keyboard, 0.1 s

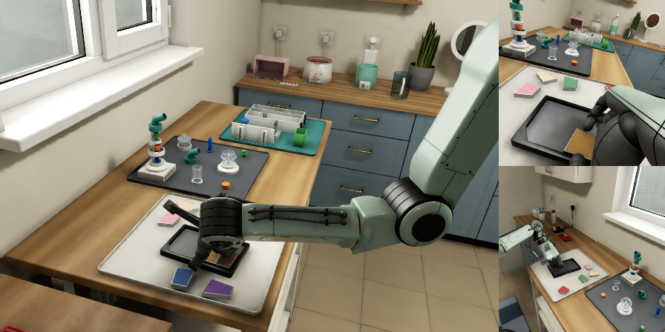R -58 609 722, -33 93 17, 45 0 89, 24, tips 22 26 129, 23 86 131, 8 53 79, -14 50 71. Camera 1450, 3 46 89, 100 -6 0

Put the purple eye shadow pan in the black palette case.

> r1 middle 0 -1 3 ring 0 0 3
